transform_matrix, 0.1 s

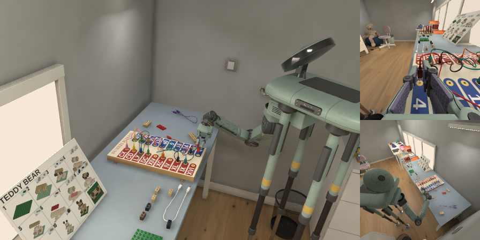R 447 328 868, -54 80 -25, 83 56 0, 11. Base. Camera -531 1322 1749, 67 -57 -47, -62 -78 7
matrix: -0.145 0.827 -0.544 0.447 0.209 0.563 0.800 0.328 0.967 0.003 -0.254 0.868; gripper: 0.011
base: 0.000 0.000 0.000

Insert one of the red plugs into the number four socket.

matrix: -0.147 0.827 -0.543 0.447 0.211 0.562 0.800 0.329 0.966 0.003 -0.257 0.865; gripper: 0.000
